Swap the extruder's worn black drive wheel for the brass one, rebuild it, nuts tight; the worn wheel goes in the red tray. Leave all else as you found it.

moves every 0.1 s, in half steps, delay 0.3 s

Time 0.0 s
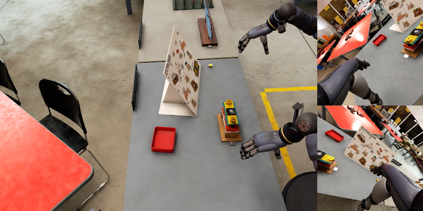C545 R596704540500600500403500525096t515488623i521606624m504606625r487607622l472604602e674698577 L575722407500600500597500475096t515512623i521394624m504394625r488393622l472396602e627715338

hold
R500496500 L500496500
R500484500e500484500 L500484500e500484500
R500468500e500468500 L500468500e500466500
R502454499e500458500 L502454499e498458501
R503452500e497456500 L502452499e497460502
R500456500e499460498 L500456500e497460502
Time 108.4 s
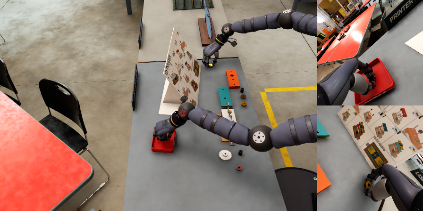C545 R558769604500600500406500465016t515529624i524560626m506561625r490540566l479539559e648693588 L488767468500600500599500488013t515467624i524439625m507439625r490457556l478458550e576710415

R500498500t501509498
R500488500t501509497i499495498m500496498r500500497
R500474496t501508498r500500497l501501498
R500454478500502500500t501509498r500500497l501501498e516466516
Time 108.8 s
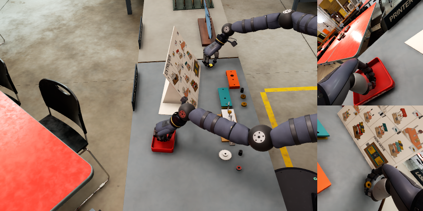C545 R558769604500600500406500465014t515531624i524560625m506560625r490540564l479539558e648693588 L488768468500600500599500488013t515467624i524439625m507439625r490457556l478458550e576710416

R501442456i499494499r500500497l501501498
R506450427500504500500r500500497l500500498
R505464405t502510497i499494498m500496498l500500498
R504470395498504498500t502511496m500495498r500501497l500500498
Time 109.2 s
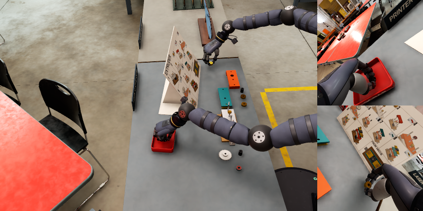C545 R558762601500600500406500466014t515531624i524560625m506560625r490540561l479540555e650690589 L488768468500600500599500488013t515467624i524439625m507439625r490457556l478458550e576710415

R504470395498506498500t502513496i499493497m499494498l500501498
R506470395e504474504
R506470395500504500500r499501499e494476501
R506470395500506500500i498493498l500501499e486480498
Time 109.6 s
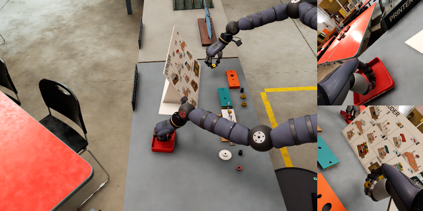C545 R559754581500600500405500468013t515531624i524560625m506560625r491541558l479540552e656682593 L488768468500600500599500488013t515468624i524439625m507439625r490457556l478458550e576710415

R506472395498506500500
R504472397m500496498r500501499
R504470397498504498500
R504470395500506498500
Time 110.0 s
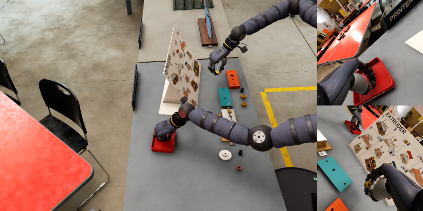C545 R560747558500600501404500472013t515532624i524560625m505559625r490542557l478542551e655677593 L488768468500600500599500488013t515467624i524439625m507439625r490457556l478458550e576710416

R504470395500506500500 Li498508497m499507497
R504470395500506500500e445492478
R506472397
R506478395500504500500
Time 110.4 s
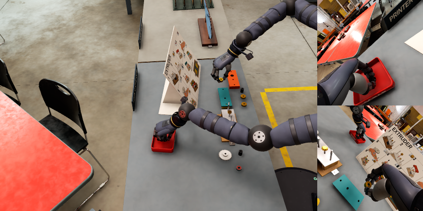C545 R561741535500600500403500475013t515532624i524560625m505559625r490542556l478542551e648677590 L488768468500600500599500488013t515467624i524439625m507439625r490457556l478458550e576710416

R504484393498506500500
R506494393498506500500
R506504393500506500500e423504438
R506514395500506500500
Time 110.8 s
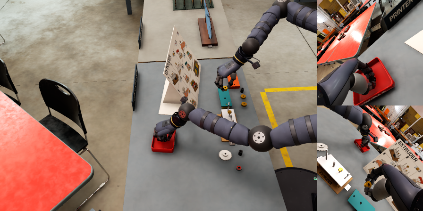C545 R562735512500600500402500479013t515532624i524560625m505559625r490542556l478542551e635676584 L488768468500600500599500488013t515468624i523440625m506440625r490457556l478458550e576710415

R505522403500504500500
R504526425
R502522449
R501512476
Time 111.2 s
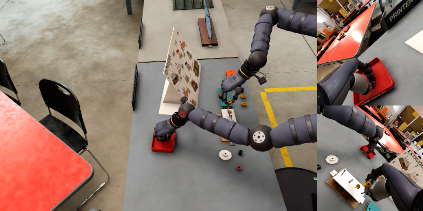C545 R564737488500600500401500483013t515532624i524560625m505559625r490542556l478542551e618678571 L488768468500600500599500488013t515468624i523440625m506440625r490457556l478458550e576710416

hold
R502500502
hold
hold
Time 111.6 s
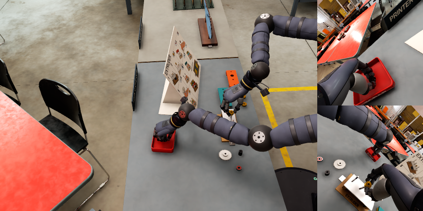C545 R564741479500600500401500483013t515532624i524560625m505559625r490542556l478542551e611683561 L488768468500600500599500488013t515468624i523440625m506440625r490457556l478458550e576710415

R500500500
R500502500498500500500
R502506502494500503500t500512497i498492497r500501500
R502510502494500503500
R502510502 Lt500486496
